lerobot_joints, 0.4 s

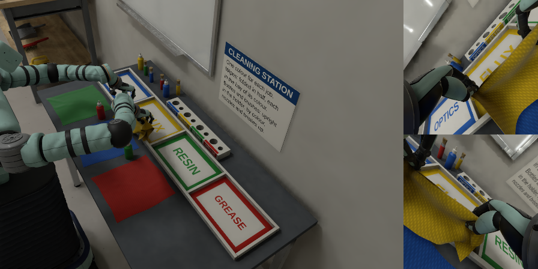R joints 101 48 -93 97 -144 68 -108, 608 -71 69, 1 11 -99, 100 -4 0, 1, tips 14 44 101, 18 53 106, 4 61 105. L joints 72 36 -46 92 69 -103 88, 623 87 91, 0 0 -100, -100 4 0, 0, tips 16 -42 101, 19 -45 106, 6 -40 102. Torso joints 172. Base. Camera 106 -1087 1066, 47 56 -68, 80 -59 7
{"right_j1.pos": 100.7, "right_j2.pos": 47.6, "right_j3.pos": -93.1, "right_j4.pos": 96.5, "right_j5.pos": -144.1, "right_j6.pos": 68.3, "right_j7.pos": -107.9, "right_grip.pos": 1, "right_thumb_x.pos": 13.7, "right_thumb_y.pos": 43.6, "right_thumb_z.pos": 101.1, "right_index_x.pos": 18.4, "right_index_y.pos": 53.1, "right_index_z.pos": 106.5, "right_middle_x.pos": 3.7, "right_middle_y.pos": 61.3, "right_middle_z.pos": 105.3, "left_j1.pos": 72.3, "left_j2.pos": 36.2, "left_j3.pos": -45.7, "left_j4.pos": 92.3, "left_j5.pos": 69.5, "left_j6.pos": -103.3, "left_j7.pos": 87.5, "left_grip.pos": 0, "left_thumb_x.pos": 15.8, "left_thumb_y.pos": -42.2, "left_thumb_z.pos": 100.5, "left_index_x.pos": 19.1, "left_index_y.pos": -45.0, "left_index_z.pos": 106.3, "left_middle_x.pos": 5.8, "left_middle_y.pos": -39.7, "left_middle_z.pos": 102.0, "t1.pos": 172.2, "forward.pos": 0.0, "left.pos": 0.0, "turn_left.pos": 0.0}

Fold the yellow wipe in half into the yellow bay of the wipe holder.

{"right_j1.pos": 98.8, "right_j2.pos": 44.1, "right_j3.pos": -92.6, "right_j4.pos": 87.3, "right_j5.pos": -141.5, "right_j6.pos": 63.9, "right_j7.pos": -111.6, "right_grip.pos": 0, "right_thumb_x.pos": 14.2, "right_thumb_y.pos": 47.7, "right_thumb_z.pos": 99.2, "right_index_x.pos": 17.8, "right_index_y.pos": 46.3, "right_index_z.pos": 104.6, "right_middle_x.pos": 3.8, "right_middle_y.pos": 61.5, "right_middle_z.pos": 105.4, "left_j1.pos": 73.7, "left_j2.pos": 32.5, "left_j3.pos": -46.3, "left_j4.pos": 80.6, "left_j5.pos": 64.1, "left_j6.pos": -94.0, "left_j7.pos": 78.9, "left_grip.pos": 0, "left_thumb_x.pos": 18.0, "left_thumb_y.pos": -66.7, "left_thumb_z.pos": 83.7, "left_index_x.pos": 14.6, "left_index_y.pos": -16.8, "left_index_z.pos": 90.4, "left_middle_x.pos": 4.5, "left_middle_y.pos": -34.3, "left_middle_z.pos": 98.6, "t1.pos": 172.2, "forward.pos": 0.0, "left.pos": 0.2, "turn_left.pos": 0.0}
